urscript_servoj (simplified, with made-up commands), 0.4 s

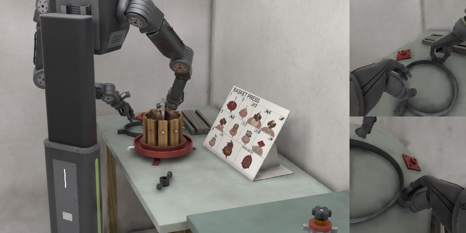R joints 46 20 -101 49 97 -9 -30, 502 -93 18, -3 2 -100, 69 72 0, 9, tips 13 29 104, 21 50 106, 5 50 105, -8 34 53, -18 33 47. L joints -3 16 -49 91 -30 -47 98, 382 21 70, 16 -41 -90, -93 -37 0, 28, tips 13 -19 105, 20 -60 105, 5 -60 105, -8 -34 56, -18 -33 51. Torso joints 920. Base. Camera -1662 -1203 847, 86 42 -31, 44 -90 1
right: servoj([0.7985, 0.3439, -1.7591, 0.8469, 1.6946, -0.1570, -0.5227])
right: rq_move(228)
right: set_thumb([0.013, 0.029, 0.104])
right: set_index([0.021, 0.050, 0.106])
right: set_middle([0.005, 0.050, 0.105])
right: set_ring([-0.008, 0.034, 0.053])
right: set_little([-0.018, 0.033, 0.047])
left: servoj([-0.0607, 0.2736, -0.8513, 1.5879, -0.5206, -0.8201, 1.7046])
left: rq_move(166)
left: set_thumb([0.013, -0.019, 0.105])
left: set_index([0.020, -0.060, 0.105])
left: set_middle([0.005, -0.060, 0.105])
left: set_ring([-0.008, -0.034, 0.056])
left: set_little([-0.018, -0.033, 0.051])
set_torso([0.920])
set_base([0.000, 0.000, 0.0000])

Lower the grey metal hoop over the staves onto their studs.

right: servoj([0.7828, 0.3670, -1.6645, 0.8119, 1.7443, -0.1999, -0.6476])
right: rq_move(255)
right: set_thumb([0.016, 0.052, 0.095])
right: set_index([0.018, 0.038, 0.101])
right: set_middle([0.005, 0.038, 0.100])
right: set_ring([-0.008, 0.034, 0.050])
right: set_little([-0.017, 0.033, 0.045])
left: rq_move(165)
left: set_index([0.020, -0.059, 0.106])
set_base([0.000, 0.000, -0.0002])
